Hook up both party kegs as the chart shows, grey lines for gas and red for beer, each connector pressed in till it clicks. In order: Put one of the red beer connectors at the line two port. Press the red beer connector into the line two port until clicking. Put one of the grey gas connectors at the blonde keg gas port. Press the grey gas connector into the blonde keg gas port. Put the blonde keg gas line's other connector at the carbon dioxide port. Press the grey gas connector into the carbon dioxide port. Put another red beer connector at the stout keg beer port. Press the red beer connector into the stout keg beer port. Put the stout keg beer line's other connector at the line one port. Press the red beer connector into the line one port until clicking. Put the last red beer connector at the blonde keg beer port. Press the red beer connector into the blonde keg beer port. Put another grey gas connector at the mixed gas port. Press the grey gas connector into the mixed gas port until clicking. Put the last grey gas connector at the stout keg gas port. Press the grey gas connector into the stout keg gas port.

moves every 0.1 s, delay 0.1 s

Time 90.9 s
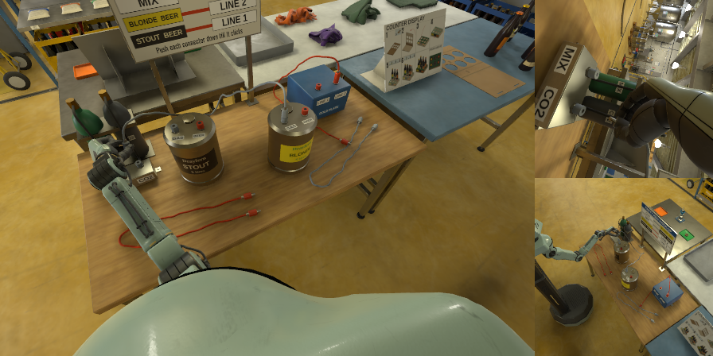C554 R373658397516545588402500518015t520539648i530574649m508574649r487551567e453649283 E470554

hold
hold
R500504500504500498500
R500510499509500497500
R500517498512500497500
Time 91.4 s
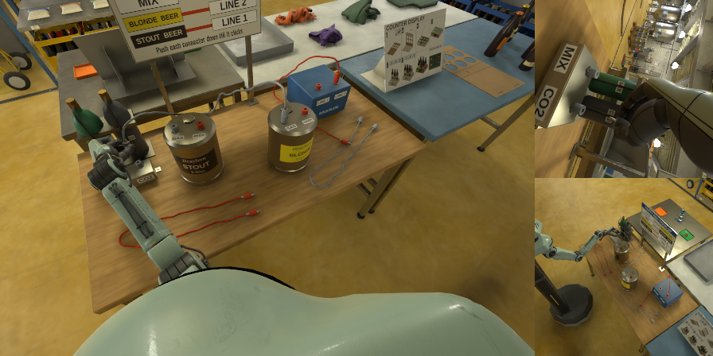C554 R373659397516543589402500518015t520539648i530574649m508574649r487551567e453649283 E470554

R500520499514500497500
R500519499513500497500
R500519499511500497500
R499517499508500498500
R499516498504499499500
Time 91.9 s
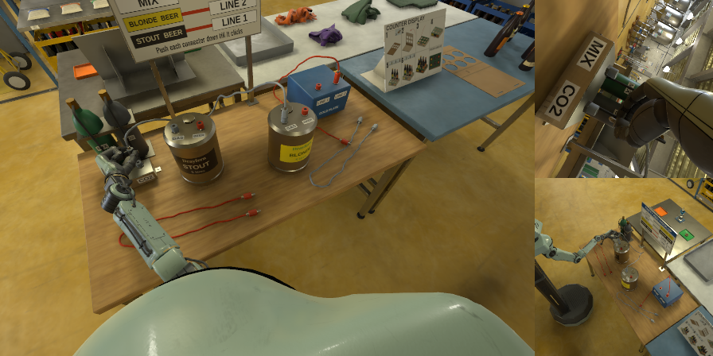C554 R374668397518521596402501519015t520539648i530574649m508574649r487551567e455652278 E470554

R500512499
R501509500
R501506501
R500506500
R500505500
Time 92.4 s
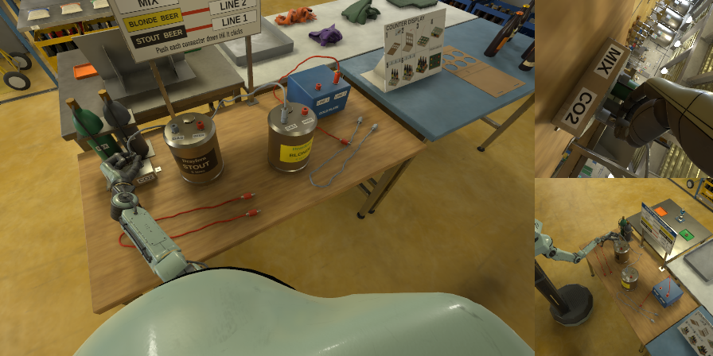C554 R373674397518517597402502518015t520539648i530574649m508574649r487551567e455652277 E470554

R500506500
R500505500
hold
R501503501i499489497m499489496
hold
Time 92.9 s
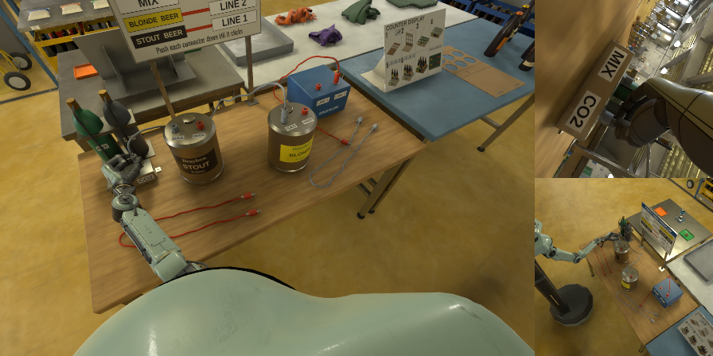C554 R373676397518517597402501518015t519539648i530573649m508574649r487551567e455652278 E470554

hold
hold
hold
hold
hold
R501506501t503527490i499488496m500487495
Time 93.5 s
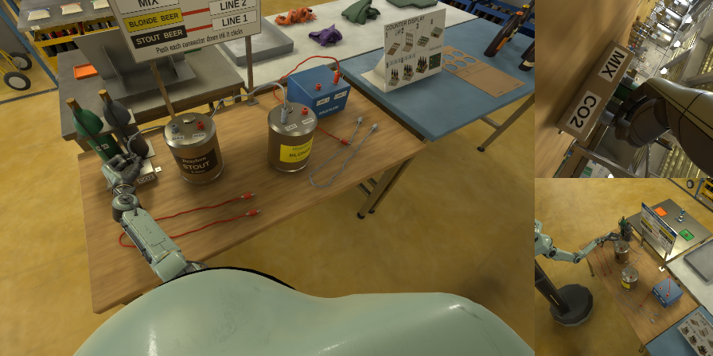C554 R373676397517517597402501517015t518539648i530573649m507574649r487551567e455652278 E470554

R501509501t503530488i499486495m500486494
R501509501t504530488m500485493
R501511500i498486495
Rt505531487
hold
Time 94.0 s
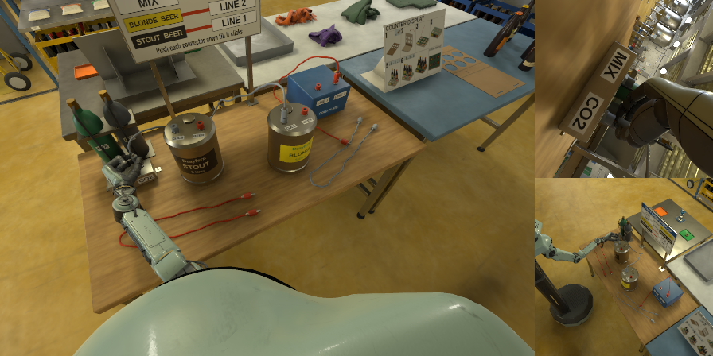C554 R373677397517516597402501518014t518539648i531573649m508574649r487551567e454652278 E470554

hold
hold
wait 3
R501504501t505522493i498490497m499489496
R501499501498501500500t501507498i500497499m500497499
R500496502495503505500t499500500i501500500m500501500
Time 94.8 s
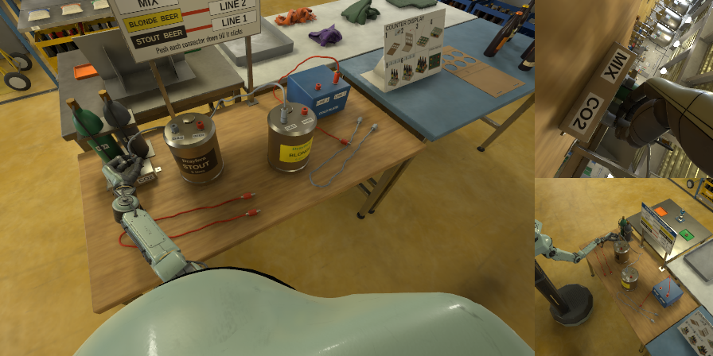C554 R373677397518517597402501518015t518539648i531573650m507574650r487551567e454652278 E470554

R500493503493504510500t499500500i500501500
R501489504492505512500t499500500m500501500
R501486504491505513500t499500499i499501500m500501500
R500487503491505513500t499498499i500503500m500503500
R500487503491505513500t499497499
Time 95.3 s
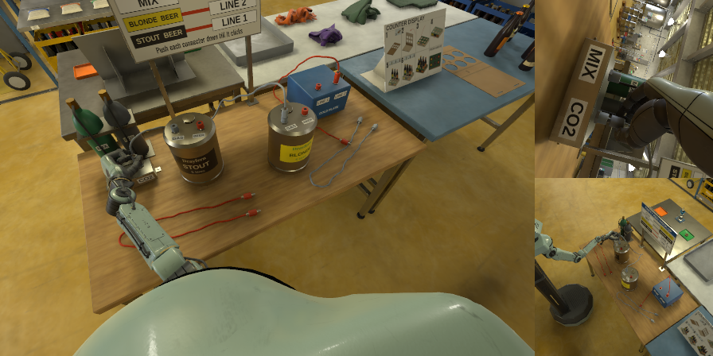C554 R374673398520535592405485527020t517536648i531575650m508576650r487551567e454651279 E470554

R501488503491505513500
R501489503491505512500t500498500r500499502
R501490504491505512500t502499501i500501500m500501500r500498506
R501492504491506513500t503500501i500499500m500499500r500497512
R502495503492506513500t502504501i500496500m500495500
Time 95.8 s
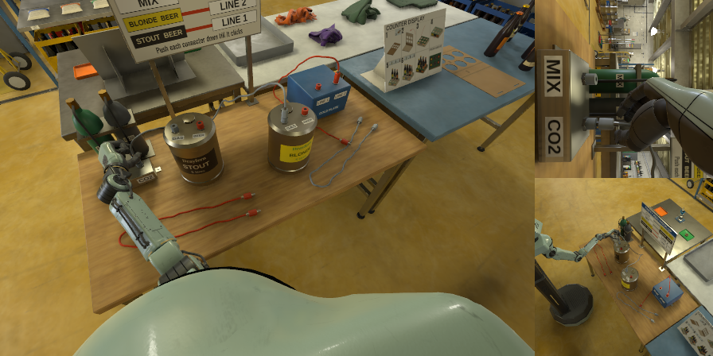C554 R374668399518555582414468540026t518533648i531577650m508579650r487549572e453650281 E470554

R502498503492505511500r500500506
R501500502495503507500t500505500i500497500m500496500
Rt500503499
Rt501512497i499494499m500495498r500500498
Rt500502500i500498500m500498500r500499500
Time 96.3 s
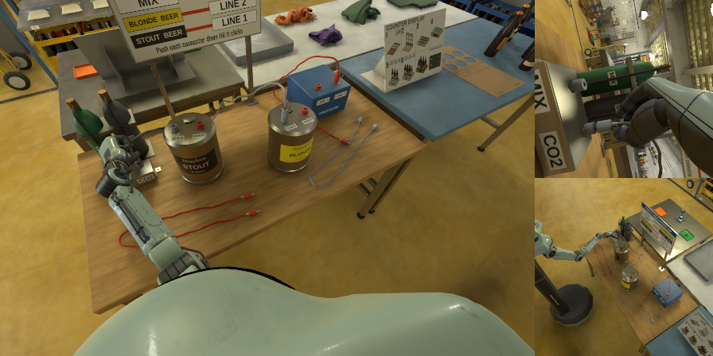C554 R374667400514564575422461549015t519538648i531573650m508573650r487549580e452649283 E470554

Rt500497501i500496501m500496501r500500501
Ri500497501r500500501
Ri500495500m500495500
Ri500493499m500494499
Rm500495500
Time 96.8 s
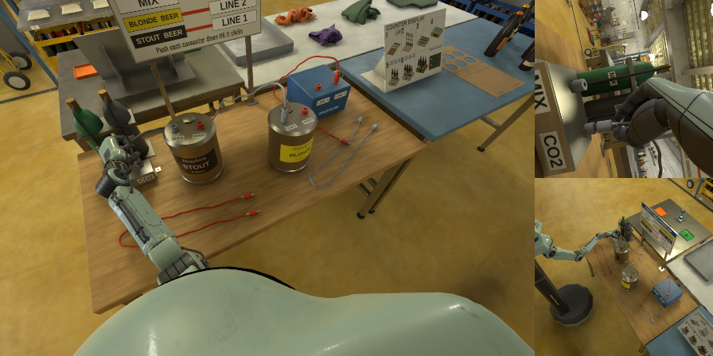C554 R374667400514564575422461548009t519538649i531566650m508566650r487548580e452649283 E470554

Rt501509498i499497499m500498499r500500499
Rt500503500i500499500m500499500r500500499
Rt500502500r500501500
Rt501510497i499495498m500495498r500500498
Rt502514496i498493498m500493497r500500496
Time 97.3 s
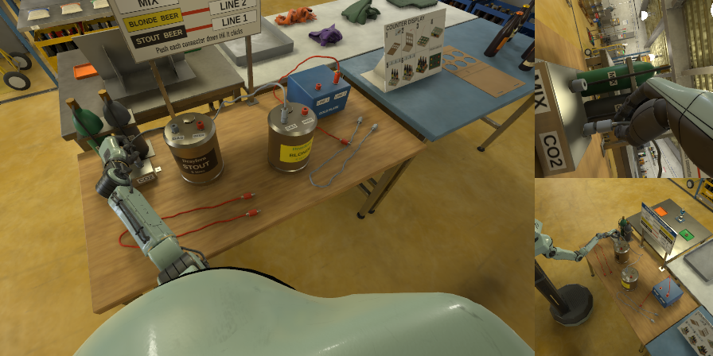C554 R374667400514564575422461548003t519540649i531562650m508562650r487549579e452649283 E470554

hold
Rr500500497
Rt501513496i498493497m499497499r500500497
Rt502514496r500500497
Ri498492497m500496499r500501497
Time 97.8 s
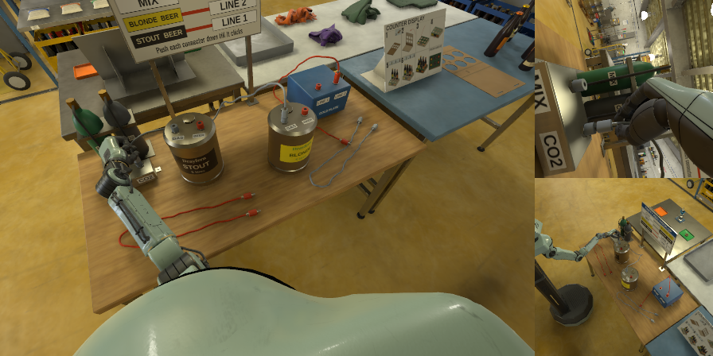C554 R374667400514564575422461548000t519543648i530561650m508557648r487549574e452649283 E470554

Rt502515495r500501497
Rm500496498r500501497
Rt502516495i498491497m499496498r500501497
Rt502517495i498490497m499496498
Rr500501498
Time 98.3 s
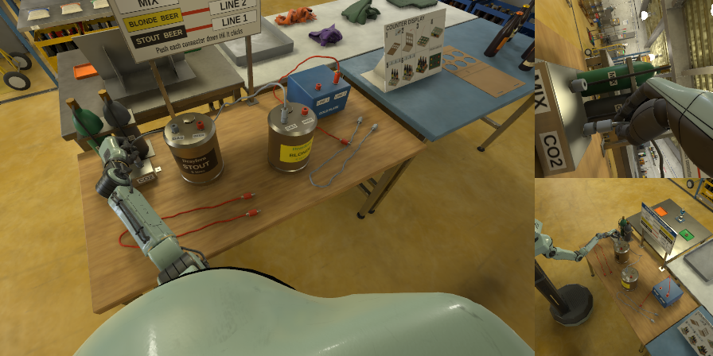C554 R374667400514564575422461548000t519543648i530561650m508556648r487550569e452649283 E470554

Rt503518494i498490496m500495498r500501499
R499501500t503519494i497489496
R499503499t503520493m499494497
R499509499t503522493i497487495m499493497
R501516499t504525491i497486494m498492496
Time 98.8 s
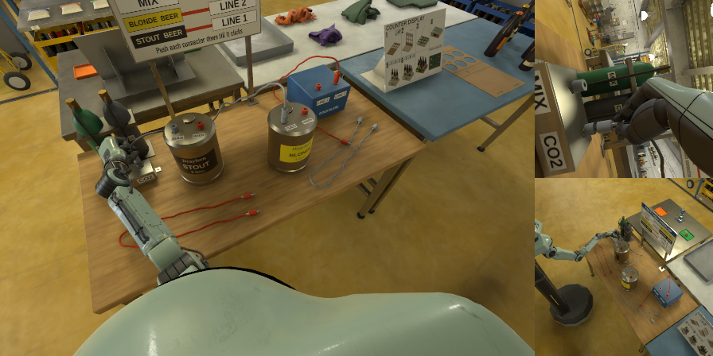C554 R374667400514564575422460548000t518544648i530560650m508555648r487551567e452649283 E470554

R502520498t505528489i496485493m498491495
R502523499t506530488i494483493m499489494
R502519500t506528488i493483493
Ri492484493
R501520499
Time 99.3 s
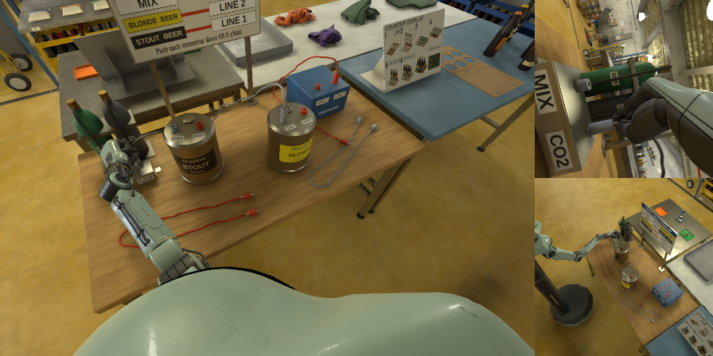C554 R373670400513563577422459547000t517547648i534560650m507556648r487551567e452649283 E470554

R502519500
hold
Rt506525490i492485494m500489494
Rt505521492i492487495m500492495
Rt504516495i493490496m501494497r500500502
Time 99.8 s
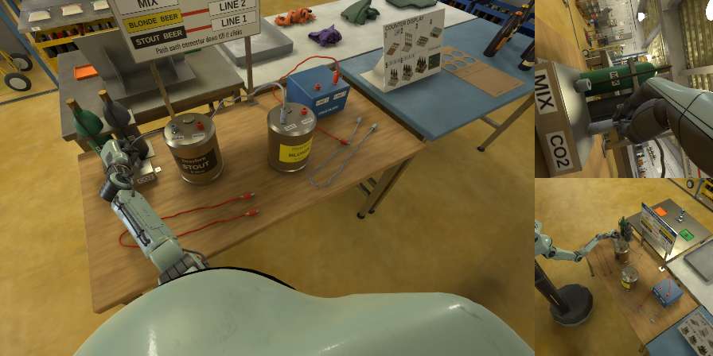C554 R373670400513563577422458547000t517547647i535560650m506555648r487551567e452649283 E470554

Rt504514495m501495497
Rt505515495r500499503
R502518500498500498500t505517494m499493496
Rt505518494i496488495m499492496
Rt505519494
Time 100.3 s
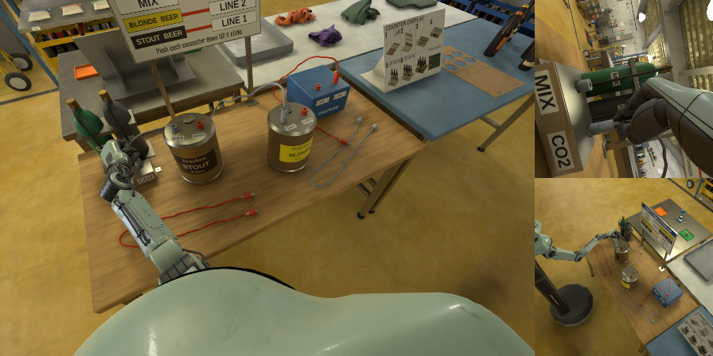C554 R373670400513563576422459547000t516546648i532561650m508557649r487550571e452649283 E470554

Rt506520493i496487495
Rt506521493m498491495
Rt506522492i495487495r500500499
Rt506523491i495486494m499490494
Rt507523491
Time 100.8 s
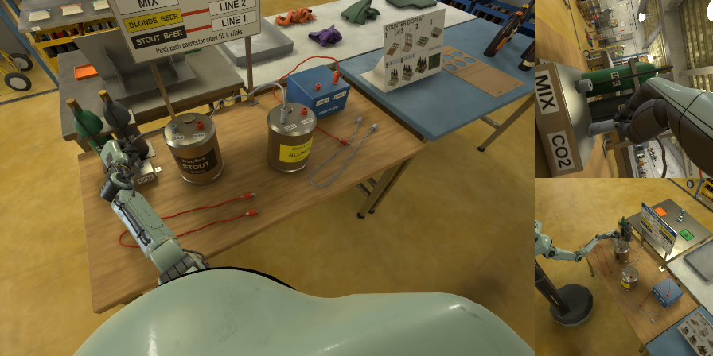C554 R373670400513563576422459547000t515547648i531561651m505556649r487550570e452649283 E470554

Rt507524491i496484493r500501499
Ri495483493
Rt507525490m503490494
Rr500500499
Rt506520492i494485494m503492495
Rt505515495i495488496m502494497
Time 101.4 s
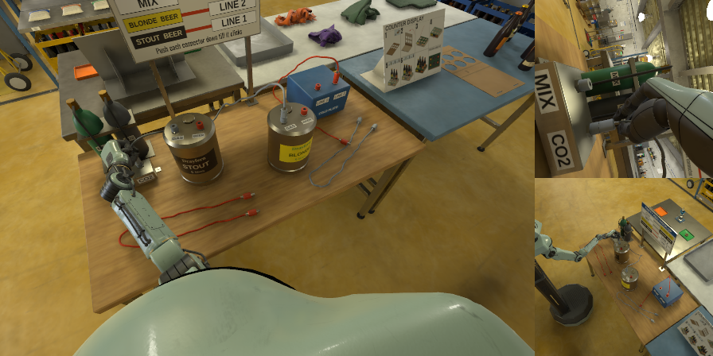C554 R373670400513563577422458547000t516548647i533561651m504556649r487551569e452649283 E470554

Rt505512496i495489496m501494497r500499502
Rt504514496
Rt505515495i496488495
Rt505517494m499492495r500500501
Ri496487495
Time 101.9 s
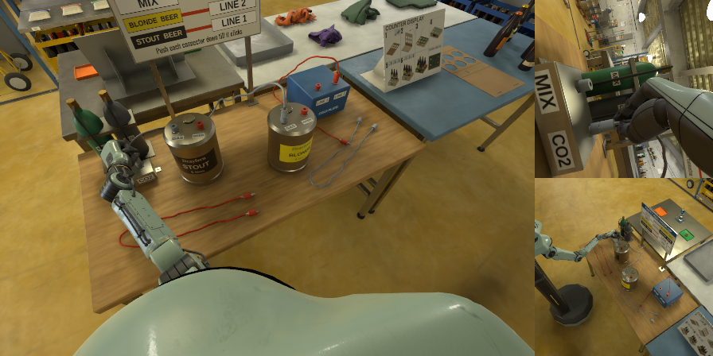C554 R373670400513563576422459547000t516547648i532562651m508557649r487550570e452649283 E470554

Rt505518493m499491495
Rt505519493i495486494
Rt505520493i496485494r500500499
Rt506521492i496485494m499490494
Rt506522492i495484494
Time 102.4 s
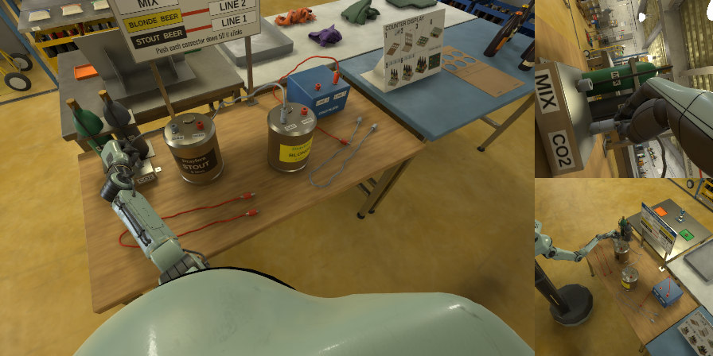C554 R373670400513563576422459547000t516547648i531562651m508557649r487550571e452649283 E470554

Rt505523491m498489494r500501499
Rt505524490i495484493
Rt506526490i496483493
R500510500t506526489m497488493r500500499
R498502501t505527489
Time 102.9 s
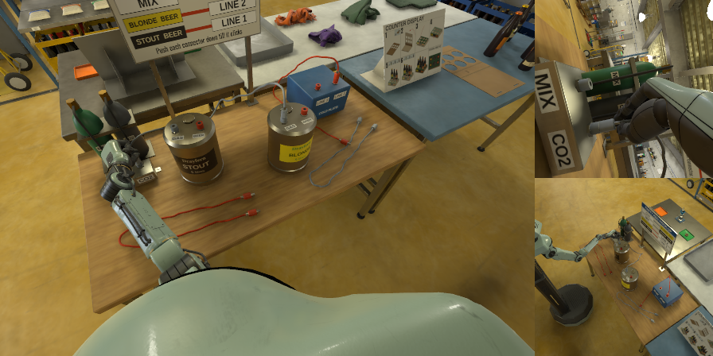C554 R373670400513563576422459547000t517547648i532562651m510557650r487551569e452649283 E470554

R498498501t505528488i493482492m498487492
R499496500r500501499
Rt504521491i495489495m501494495r500500501
R499496500t503502498i500506500m501512500r500498506
Rt502485501i500517500m501522501r500497508
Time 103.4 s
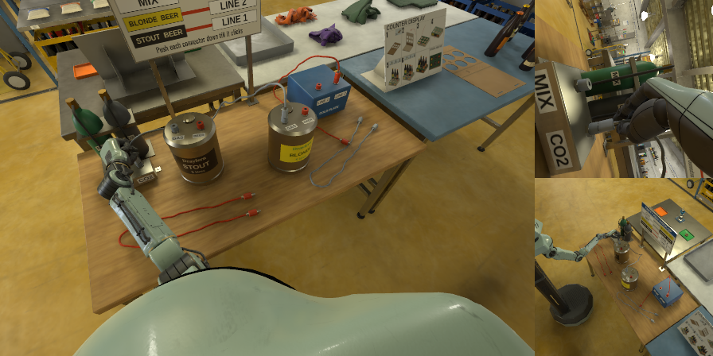C554 R374670400514564575422461548000t518547648i532562651m507556649r487552568e453649282 E470554

Rt501482501i500520500m501518501r500499507
Rt500482501i499516499m500516501r500499506
Rt500491500i499507499
Rt500498501i499502500
Rt500502500
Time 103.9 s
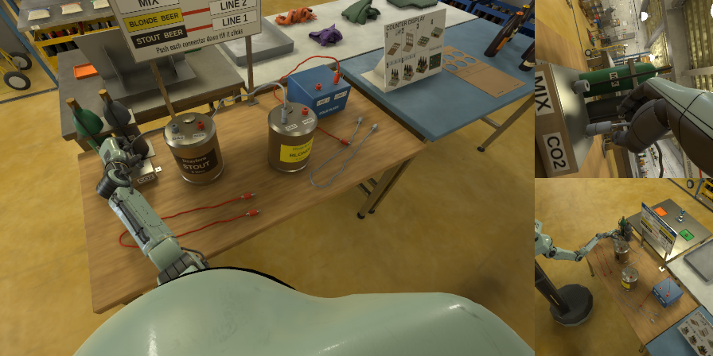C554 R374669400514564575422461548035t519528648i531582650m508581649r487548579e452649283 E470554

hold
R500499499
R499496493
R498492485
R497488476
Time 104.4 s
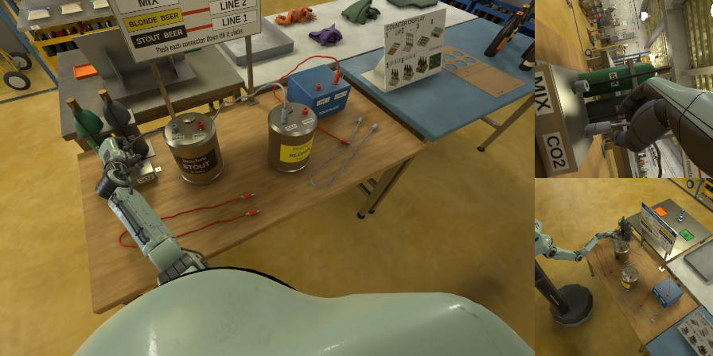C554 R373668398514564575422461548034t520530648i531583650m508583650r487548580e452649282 E470554

R497486469
R510490465498502499500
R530497466496503498500
R544504470494504499500
R551508476493505499500
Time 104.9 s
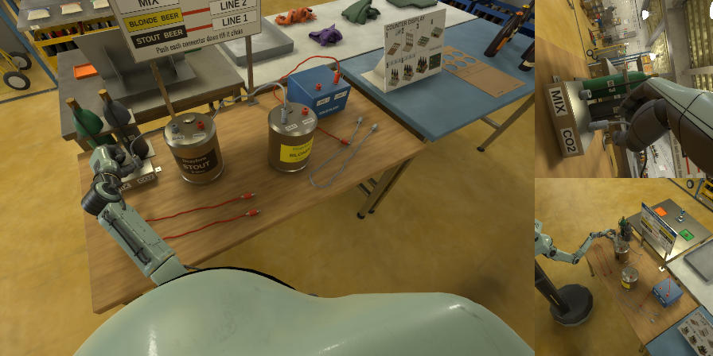C554 R379663382516566573422463550034t520530648i531583650m508583650r487548580e458656272 E470554

R554510481492506499500
R555510484491507500500
R557510486491507501500
R558509488491507501500
R558508489490508501500
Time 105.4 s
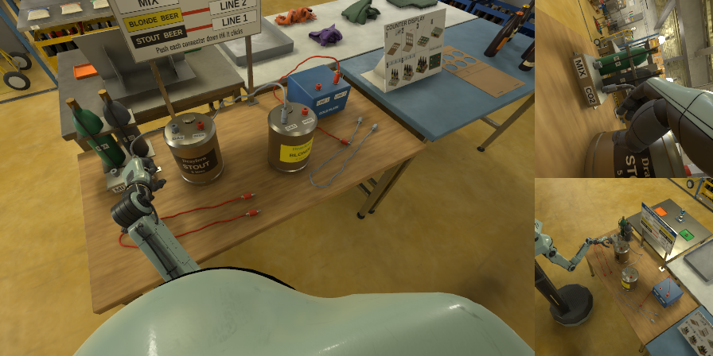C554 R405667371521575562427470562034t520530648i531583650m508583650r487548580e475663261 E470554

R558507489490508501500
R558507490490509502500
R558507491490510503500
R558507491490510504500
R559506490490511504500
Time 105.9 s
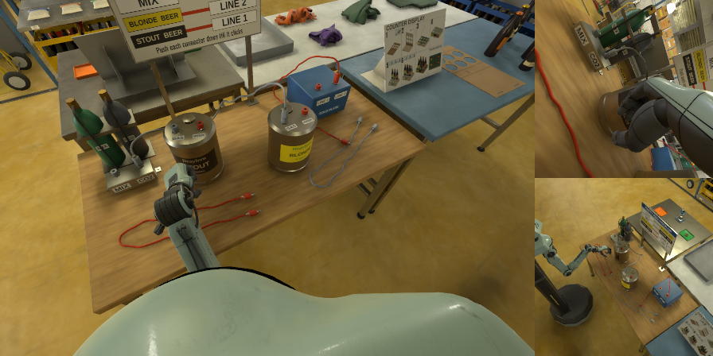C554 R439672363525587543440480577034t520530648i531583650m508583650r487548580e486666253 E470554

R559506490490512504500
R559507490490512505500
R556507490491512506500
R553507491491513506500
R547508492492512505500
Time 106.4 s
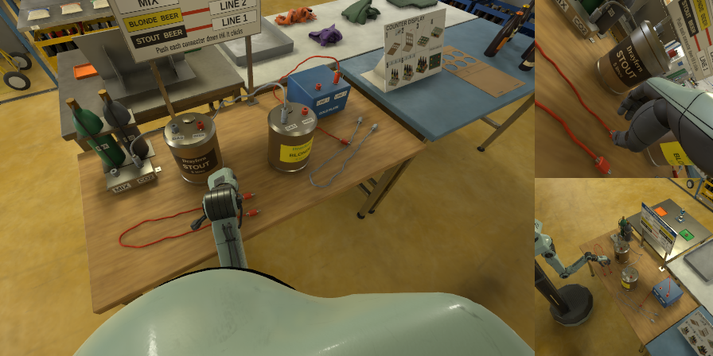C554 R471676356522595521459489590034t519530648i531583650m508583650r487548580e492667247 E470554

R538508493494510504500
R527509495496508503500
R517510497498506502500
R509507498
hold
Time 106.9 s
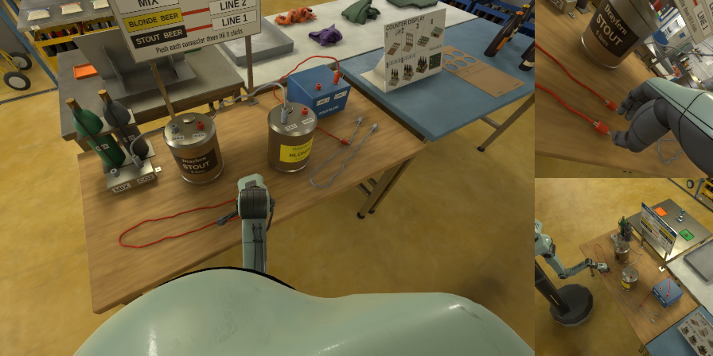C554 R489680352516598509475495597034t519530648i531583650m508583650r487548580e493667245 E470554

hold
hold
R496506500500500499500
R492512499500499498500
R491518499500498498500
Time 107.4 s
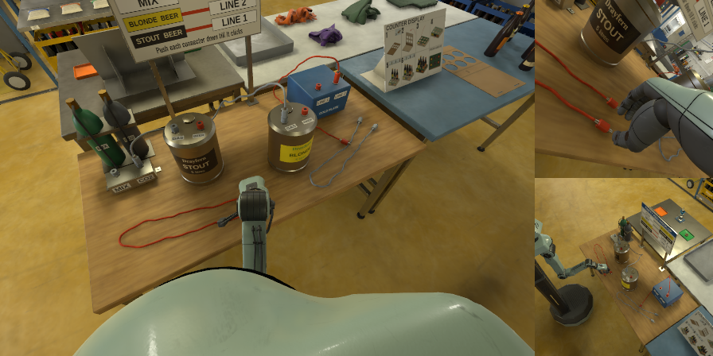C554 R488683352517598508475496597034t519530648i531583650m508583650r487548580e493667243 E470554

R493521499501499498500
R495521499
R497519499t500501500i500498500m500499500
R499515500500499500500t500502500
R500511500t501510498i500494499m500496499r500500498
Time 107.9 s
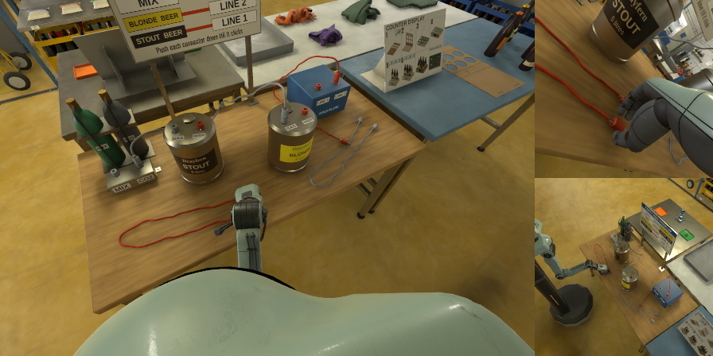C554 R485693352519598509474496596033t520530648i531582650m508582650r487548580e493667238 E470554

Rt500501500i500499500m500499500r500501500
Rt500506499i500496499m500497499r500500499
Rt499497501i500499500m500500501r500500501
R500501500t500501501i500496500m500497501
Rt500501501m500497501
Rt500503500i500496500m500495500
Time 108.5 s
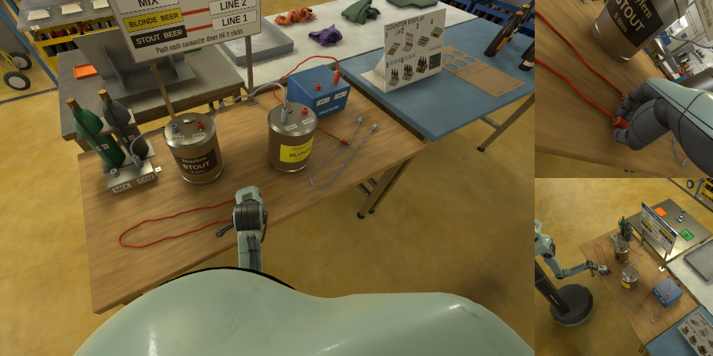C554 R485695352519598510473496596024t520534648i531577650m508579650r487548579e493667237 E470554

Rt500504500i500495500m500495500
Rt500504500i500495500m500495500
Rt500499500i500495500m500500499
Rt500505499i500497499m500497499
Rt501515495i499494497m500493497r500500497
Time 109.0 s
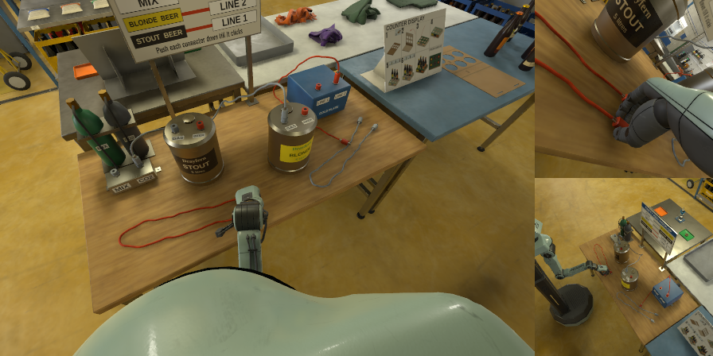C554 R485695352519598510473496596018t520536649i531573651m508574650r487548579e493667237 E470554

Rt502525492i498490496m499489496r500500496
Rt503525491i498488496m499488495
Rr500500497
Rr500500497
Rr500500497
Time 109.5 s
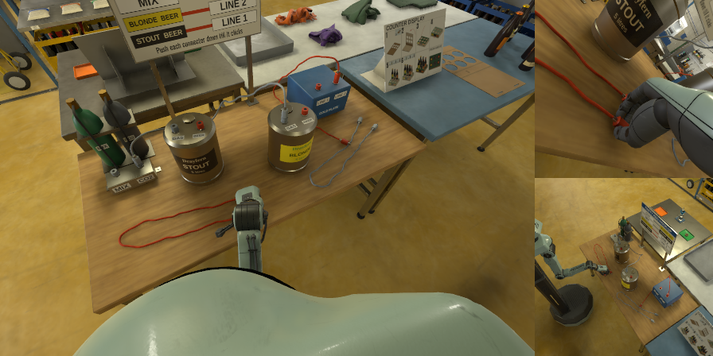C554 R485695352519598510473496596015t520539648i531573650m508573650r487548575e493667237 E470554

Rr500501497
R500499500t502523492r500501497
R499492501500501500500
R498481503501501502500r500501497
R496471507502502505500
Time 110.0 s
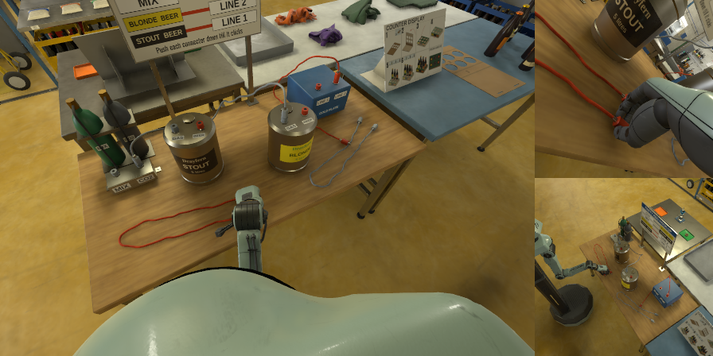C554 R485694352519598510474496596015t520539648i531573650m508573650r487550570e493667238 E470554

R494465512503504509500
R491460519505506514500t501517495i498491497m500491496r499502499
R488456524507508519500t501516495
R486455528507508522500r500501499
R485456530507508524500t501518494
